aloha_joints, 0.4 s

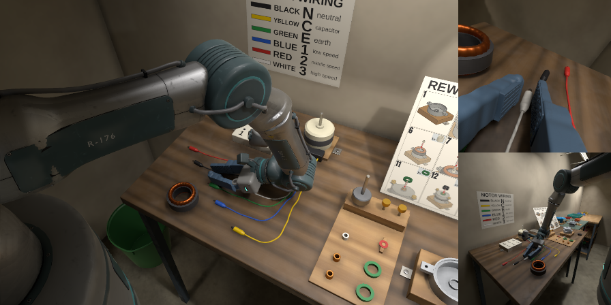R joints 15 91 67 54 82 15, 531 76 844, -27 90 -35, 95 31 6, 16. Torso joints 383. Camera 126 -402 1557, 48 50 -72, 65 -75 -8
[0.253, 1.584, 1.170, 0.941, 1.432, 0.268, 0.17, 0.383]

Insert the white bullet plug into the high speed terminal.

[0.245, 1.605, 1.130, 0.912, 1.453, 0.274, 0.17, 0.383]
